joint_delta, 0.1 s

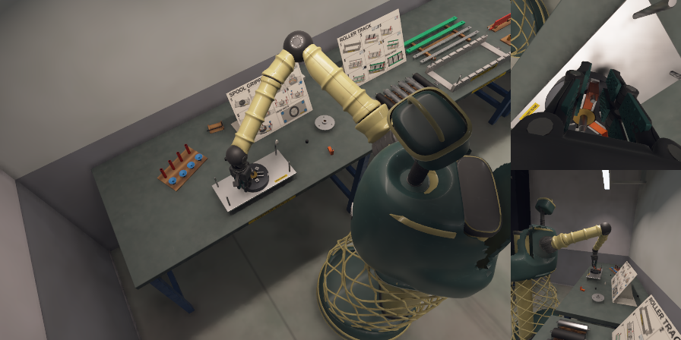R joints 119 38 45 116 -79 -58 -5, 661 -164 958, 1 -1 -100, 95 -32 1, 25. Torso joints 703. Base. Camera 321 598 2289, 19 -53 -83, -98 -18 -11

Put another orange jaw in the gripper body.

R500500500500500500500503 B500500500
